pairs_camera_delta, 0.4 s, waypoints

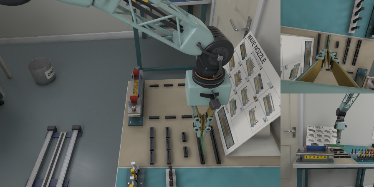R 216 130 838, 9 73 67, -99 4 9, 2. Camera 766, -9 -74 -67

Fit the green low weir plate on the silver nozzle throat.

position x=-48 y=-89 z=-28 rotation rx=+0.6 ry=-0.6 rz=-0.2 grip=-2
